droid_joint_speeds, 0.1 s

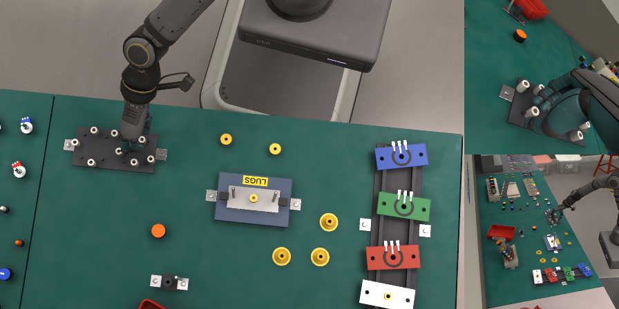R joints 21 15 -19 119 72 27 -87, 453 -212 26, 8 5 -100, 98 -18 7, 20, tips 13 23 104, 18 55 106, 4 56 105. Torso joints 430. Base. Camera 703 50 1344, -20 -6 -98, -27 96 -1

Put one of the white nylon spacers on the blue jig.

[0.00, 0.00, 0.00, 0.00, 0.00, 0.00, 0.00, 0.75, 0.000, 0.000, 0.000, 0.000, 0.000, 0.000, 0.000, 0.000, 0.000, 0.000, 0.000, 0.000, 0.00]
